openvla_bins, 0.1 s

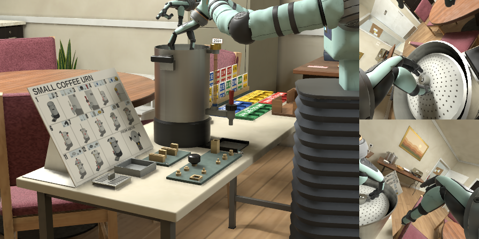R -38 -344 2010, -29 92 -25, -79 -38 -48, 60, tips 12 -10 103, 13 88 104, 5 37 62. L 9 -228 1917, -3 98 20, 100 4 -1, 37, tips 12 -13 104, 20 -63 105, 5 -63 106. Base. Camera 548, 0 -97 -24

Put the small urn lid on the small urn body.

128 128 128 128 128 128 189 128 130 128 128 126 128 128 128 128 128 128 128 128 128 128 122 128 128 128 128 128 128 128 128 128 128 128 128
